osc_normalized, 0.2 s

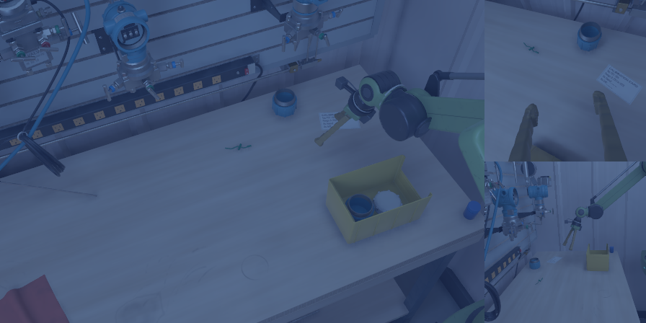R 711 144 158, 39 22 -90, 53 -85 2, 96. Camera -78 700 1258, 57 -21 -80, -38 -93 -3

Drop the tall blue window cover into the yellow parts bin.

[0.276, 0.004, -0.073, 0.017, -0.031, -0.140, -1.00]
